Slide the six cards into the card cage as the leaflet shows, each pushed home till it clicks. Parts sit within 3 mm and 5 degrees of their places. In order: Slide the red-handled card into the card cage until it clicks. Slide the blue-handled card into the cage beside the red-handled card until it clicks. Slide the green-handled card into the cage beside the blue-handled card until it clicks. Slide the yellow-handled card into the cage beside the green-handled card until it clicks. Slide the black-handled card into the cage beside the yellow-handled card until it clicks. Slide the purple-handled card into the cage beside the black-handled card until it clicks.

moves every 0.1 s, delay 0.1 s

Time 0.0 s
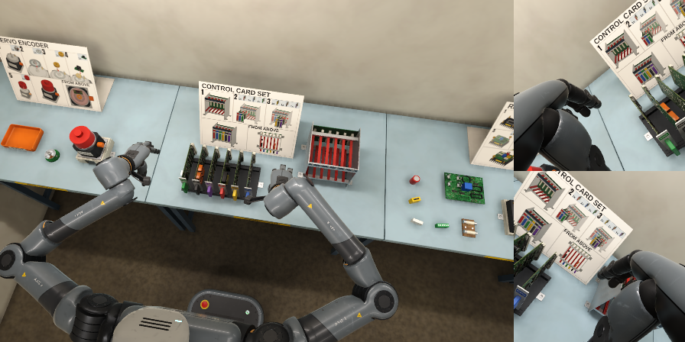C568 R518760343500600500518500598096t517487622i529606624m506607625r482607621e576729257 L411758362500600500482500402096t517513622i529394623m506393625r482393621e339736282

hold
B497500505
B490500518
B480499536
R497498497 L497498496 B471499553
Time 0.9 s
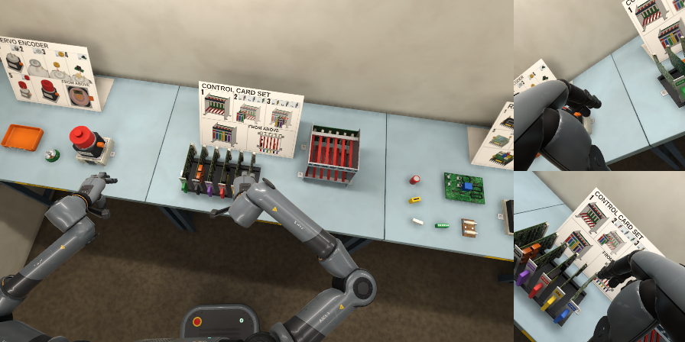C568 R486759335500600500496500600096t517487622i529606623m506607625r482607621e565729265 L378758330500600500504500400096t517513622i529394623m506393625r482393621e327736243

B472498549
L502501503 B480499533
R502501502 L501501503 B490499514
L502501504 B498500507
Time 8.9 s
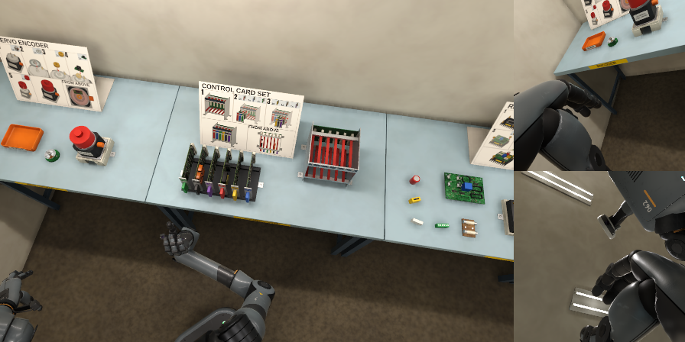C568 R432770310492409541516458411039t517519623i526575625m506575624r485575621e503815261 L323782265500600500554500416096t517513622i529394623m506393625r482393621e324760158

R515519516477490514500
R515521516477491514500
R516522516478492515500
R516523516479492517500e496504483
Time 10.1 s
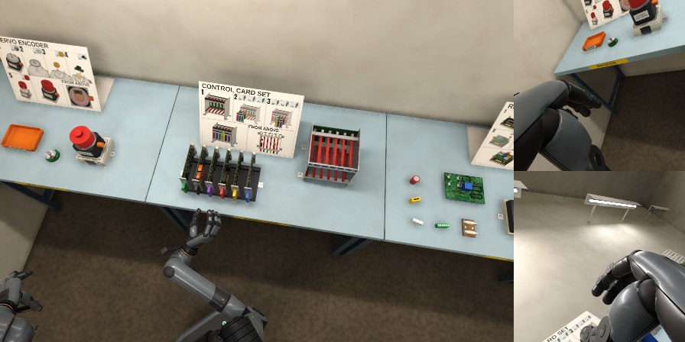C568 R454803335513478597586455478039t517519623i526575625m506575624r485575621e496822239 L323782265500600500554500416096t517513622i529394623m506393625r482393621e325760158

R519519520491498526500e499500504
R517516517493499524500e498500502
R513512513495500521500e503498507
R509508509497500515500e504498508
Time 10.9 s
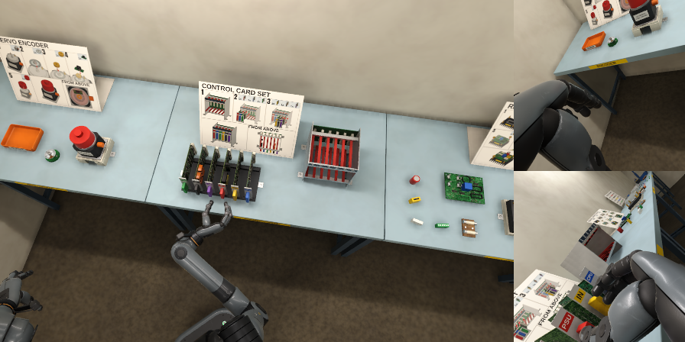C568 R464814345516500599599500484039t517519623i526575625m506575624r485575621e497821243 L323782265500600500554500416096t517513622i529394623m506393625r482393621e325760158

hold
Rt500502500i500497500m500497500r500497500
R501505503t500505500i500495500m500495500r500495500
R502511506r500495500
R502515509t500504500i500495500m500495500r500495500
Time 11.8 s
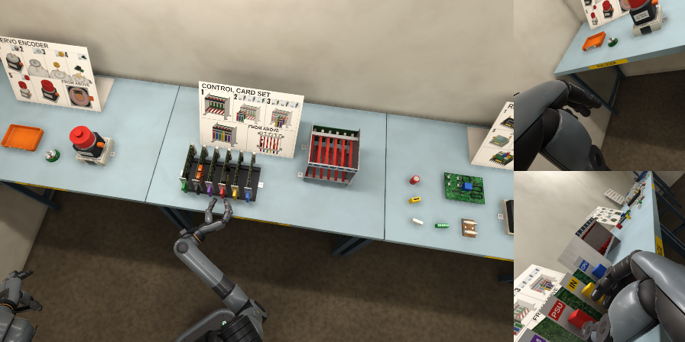C568 R466820350517500599599500483025t517525624i525567625m506566624r486567621e495821246 L323782265500600500554500416096t517513622i529394623m506393625r482393621e325760158

R502501513t500504500i499495500m500495500r501494500
R502499511t500504500i499495500m500495500r501494500
R501500507t499504500i499494500m500495500r501494500
R501500504t499505500i499494500m500495500r501494500
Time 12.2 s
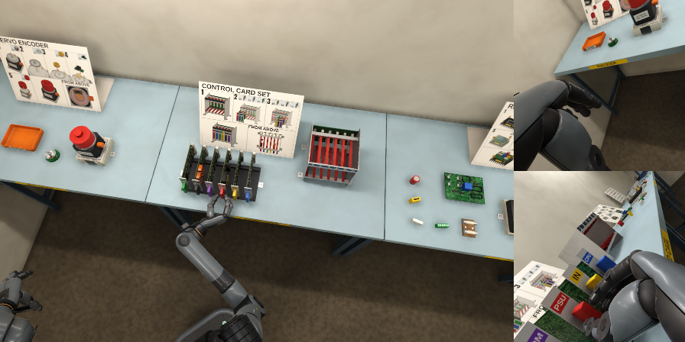C568 R467821356517500599599500483015t517529624i525561625m506560625r486560621e494820249 L323782265500600500554500416096t517513622i529394623m506393625r482393621e325760158

R501500502t500505500i499494500m500495500r500499500
Rt500500499i499494500m500495500
R500500501t501511497i499493498m500497499r500497499
Rt504532486i499483491m500492495r500495498
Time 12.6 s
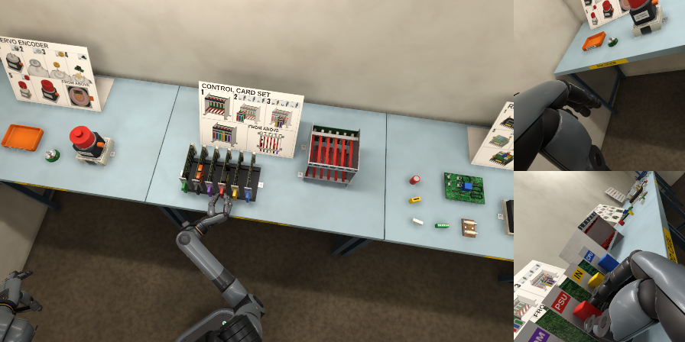C568 R467821357516500599599500484009t517531624i524556626m506556625r487557622e494820250 L323782265500600500554500416096t517513622i529394623m506393625r482393621e325760158

Rt507549472i498474484m500488492r501492497
Rt509551467i498471482m500486491r501492497
Rm500485492
Rt509549469r501492496
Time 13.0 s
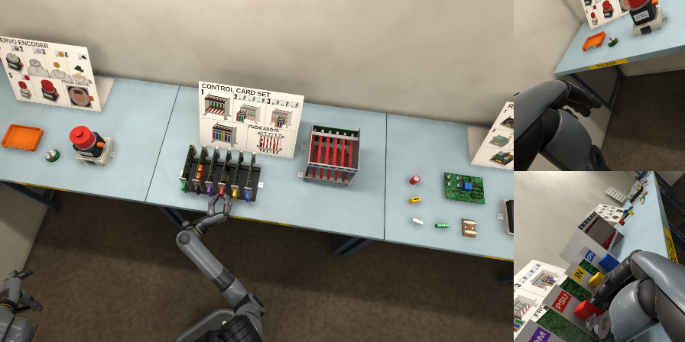C568 R467821357516500599599500484005t516533623i524555625m506555624r487555621e494820250 L323782265500600500554500416096t517513622i529394623m506393625r482393621e325760158

Ri498470482
hold
hold
R500491499504501497500
R500479497507502495500e504498506
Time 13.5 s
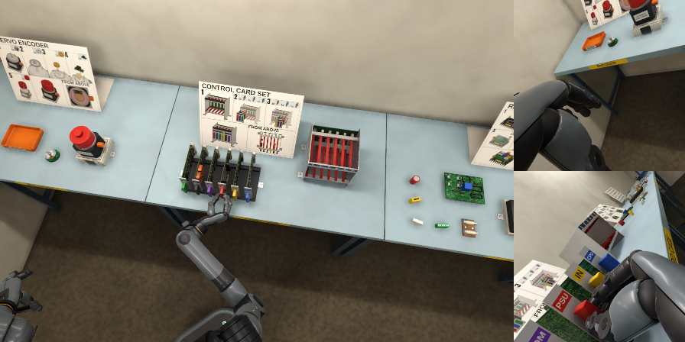C568 R467821357517499599599499483005t516533623i524555625m506555624r487555621e494820250 L323782265500600500554500416096t517513622i529394623m506393625r482393621e325760158

R499465492507501496500e507498503
R498454486505500497500r500495498e507499498
R497449482e506500496
R498448481e505501497
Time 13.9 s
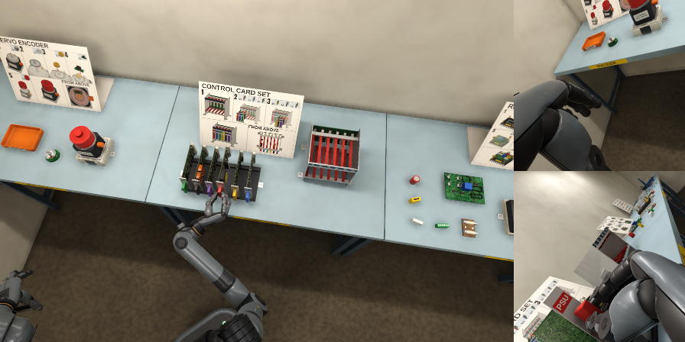C568 R466805353518491598598495482005t516533623i524555625m506555624r487554620e496820250 L323782265500600500554500416096t517513622i529394623m506393625r482393621e325760158

R506451480e508501496 L500500499
R517457481e513500493
R533472484e524498486
R547488487e533496478
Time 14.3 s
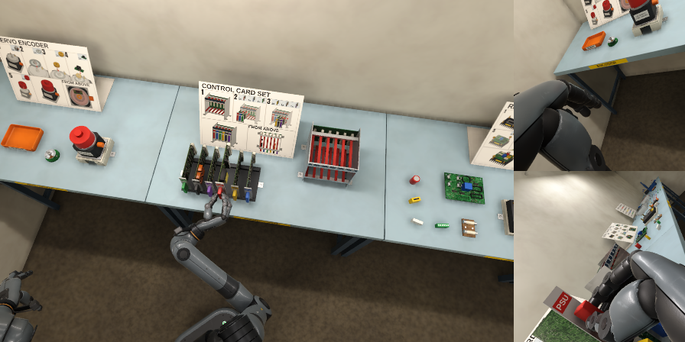C568 R470786344517492598598495482005t516533623i524555625m506555624r487555620e500820248 L323782265500600500554500416096t517513622i529394623m506393625r482393621e325760158

R554498489e538494472
R555502490e537491470 L501500500
R552507489501501500500e534489467 L500500500
R550512486e531486464
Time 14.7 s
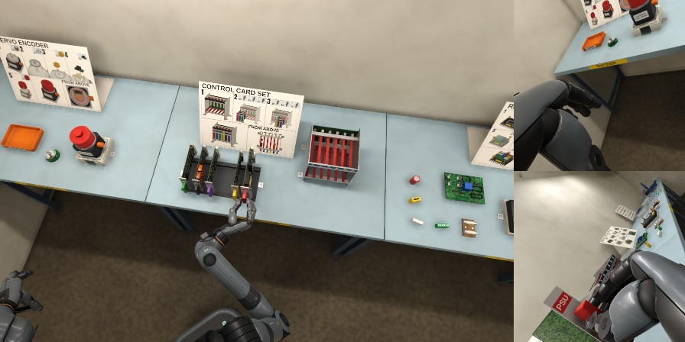C568 R494785340517491598598495482005t516533623i524555625m506555624r487555620e515818236 L323782265500600500554500416096t517513622i529394623m506393625r482393621e325760158

R548518484e529483462
R547522483
R546524483
R545525483
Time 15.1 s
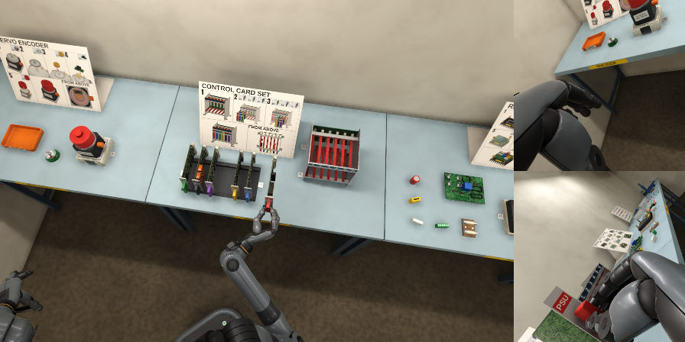C568 R514794333518491598598495482005t516533623i524555625m506555624r487555620e528810220 L323782265500600500554500416096t517513622i529394623m506393625r482393621e325760158

R544525483
R542524484e513480474
R539522485e511482480
R534519487e508485484
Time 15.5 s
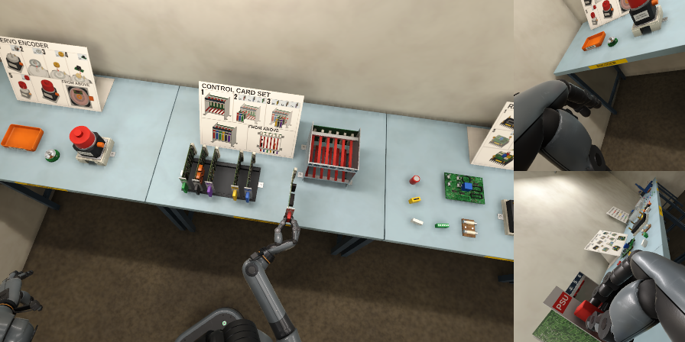C568 R533804326518491598598495482005t516533623i524555625m506555624r487555620e535801206 L323782265500600500554500416096t517513622i529394623m506393625r482393621e325760158

R528515489e505489488
R521512491e503492492
R514508494
R509504496
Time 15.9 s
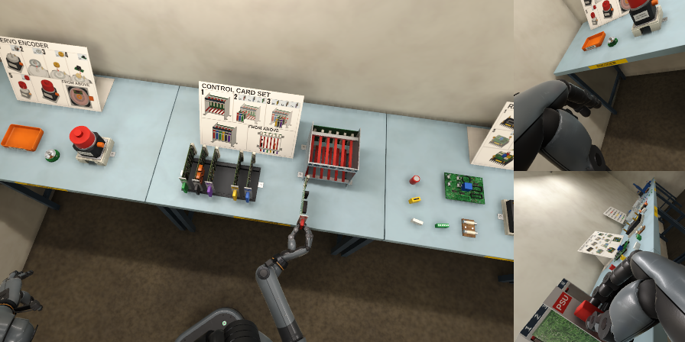C568 R544811322518491598598495482005t516533623i524555625m506555624r487555620e538796200 L323782265500600500554500416096t517513622i529394623m506393625r482393621e325760158

R505502498
hold
hold
R500499500502500500500
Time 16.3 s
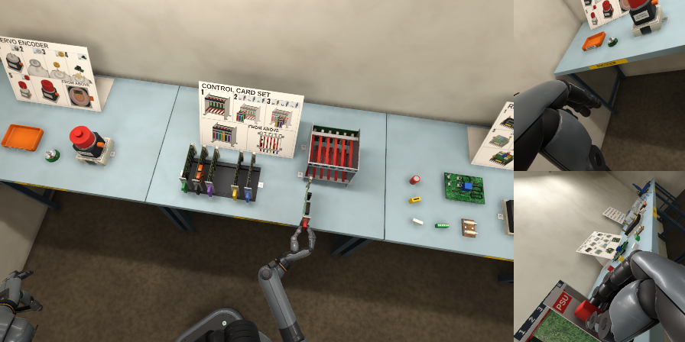C568 R546812321518491598598495482005t516533623i524555625m506555624r487555620e538795199 L323782265500600500554500416096t517513622i529394623m506393625r482393621e325760158

hold
hold
Rt510549469i497469482r500495498
hold
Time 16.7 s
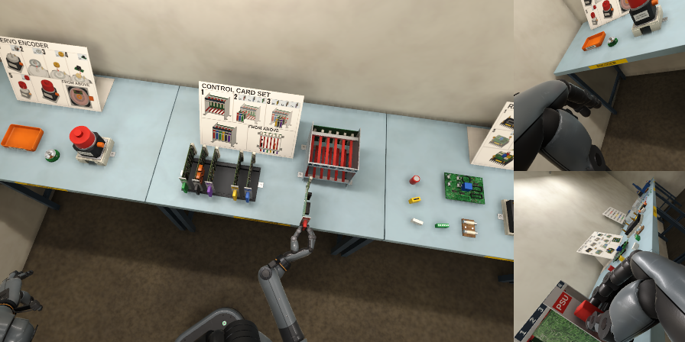C568 R546812321518490598598495482005t516533623i524555625m506555624r487555620e538795199 L323782265500600500554500416096t517513622i529394623m506393625r482393621e325760158

R500499499
hold
R500499499
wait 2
R501499506500500499500
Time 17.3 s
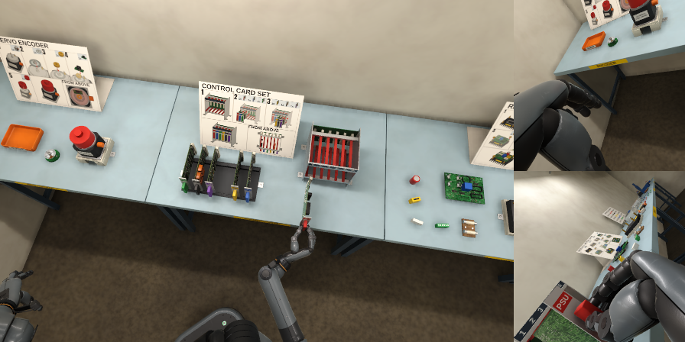C568 R546812321518490598598495482005t517534623i524555625m506555624r487554620e538795199 L323782265500600500554500416096t517513622i529394623m506393625r482393621e325760158

R502499513
R502500517i497468481r500496499
R502500519500499499500
R502499518
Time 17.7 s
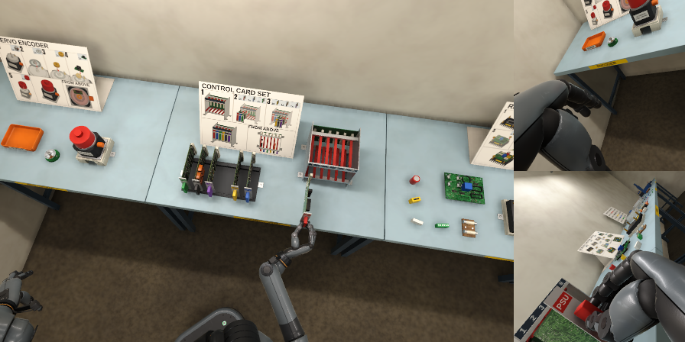C568 R547812325518491598598494482005t517534623i524555625m506555624r487554620e538797203 L323782265500600500554500416096t517513622i529394623m506393625r482393621e325760158

R502499515
R502499513
R501499511
R501499507
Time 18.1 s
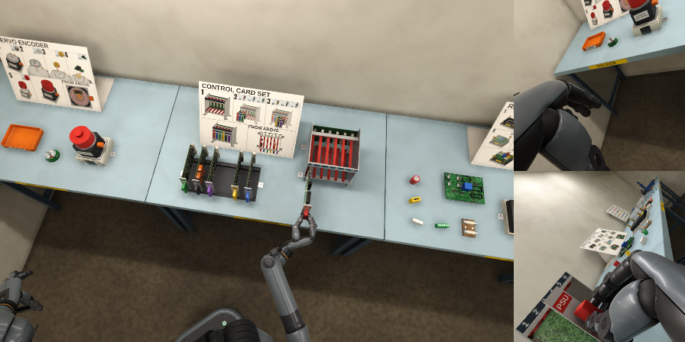C568 R548812333517491598598494482005t517534623i524555625m506555624r487555620e538799208 L323782265500600500554500416096t517513622i529394623m506393625r482393621e325760158

hold
hold
hold
R501499508500500501500
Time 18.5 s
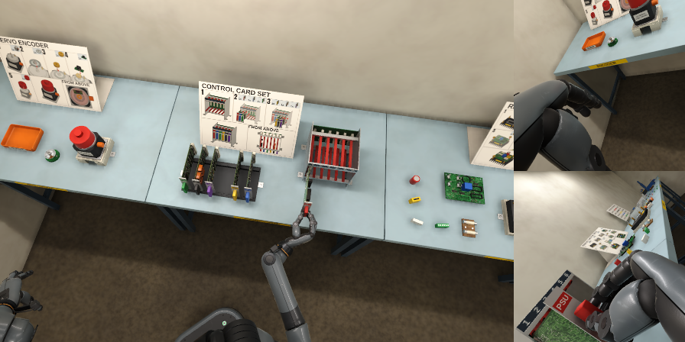C568 R549812334517491598598494482005t517534623i524555625m506555624r487555620e538800210 L323782265500600500554500416096t517513622i529394623m506393625r482393621e325760158

R503499520e502504518
R505499532e502506529
R506499540e500508536
R507499543
